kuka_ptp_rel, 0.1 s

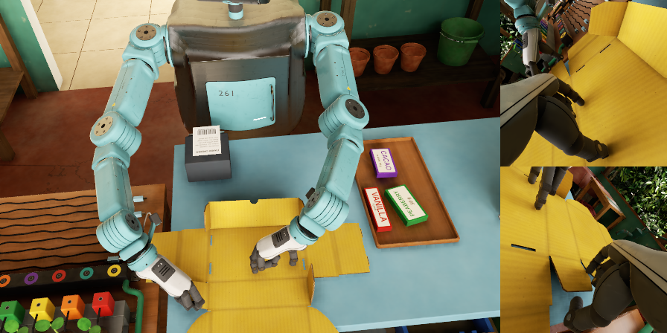R joints 86 18 -62 36 91 -58 -44, 720 -164 869, 7 8 -99, 63 77 10, 28, tips 16 17 107, 16 77 108, 6 43 74. L joints 88 4 -60 32 90 -74 -62, 654 42 877, 1 0 -100, -14 99 0, 49, tips 15 -2 125, 15 -90 126, 6 -43 74. Torso joints 226. Base. Camera 1199 -13 1796, -68 2 -73, 7 100 -4

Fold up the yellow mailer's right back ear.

R: PTP_REL {A1 0.00, A2 -0.71, A3 -0.12, A4 0.50, A5 -0.60, A6 0.46, A7 1.20}
R: GRIP(27.9)
L: PTP_REL {A1 0.05, A2 -0.12, A3 0.02, A4 -0.27, A5 0.02, A6 -0.01, A7 -0.14}
L: GRIP(34.4)
L: SET_thumb({thumb_x 1.1, thumb_y 0.1, thumb_z -0.7})
